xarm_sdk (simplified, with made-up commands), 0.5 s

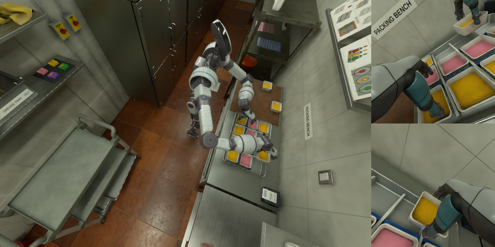R 747 -453 128, 1 -1 -100, 100 -2 1, 98, tips 21 0 154, 30 118 155, 6 118 155. L 532 -163 109, 2 1 -100, -100 -1 -2, 107, tips 21 6 153, 30 -122 155, 6 -122 155. Base. Camera 157 -1013 1288, -15 44 -89, 93 37 3
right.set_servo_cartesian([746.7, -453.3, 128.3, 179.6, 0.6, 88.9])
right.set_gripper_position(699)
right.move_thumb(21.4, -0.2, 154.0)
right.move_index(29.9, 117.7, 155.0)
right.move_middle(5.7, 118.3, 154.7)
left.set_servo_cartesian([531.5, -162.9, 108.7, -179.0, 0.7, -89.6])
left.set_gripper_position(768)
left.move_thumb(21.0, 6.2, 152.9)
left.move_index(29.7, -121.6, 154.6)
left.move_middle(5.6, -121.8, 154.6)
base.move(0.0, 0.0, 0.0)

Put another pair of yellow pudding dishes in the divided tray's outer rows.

right.set_servo_cartesian([747.7, -407.5, 122.6, 179.6, 0.6, 89.0])
right.set_gripper_position(588)
right.move_thumb(22.6, 31.8, 154.0)
right.move_index(29.0, 97.0, 156.3)
right.move_middle(5.8, 106.1, 154.5)
left.set_servo_cartesian([544.1, -118.3, 110.7, -179.0, 0.6, -89.5])
left.set_gripper_position(765)
left.move_thumb(21.1, 6.3, 152.8)
left.move_index(29.7, -121.5, 154.6)
left.move_middle(5.5, -122.1, 153.8)
base.move(0.0, 0.1, 0.0)
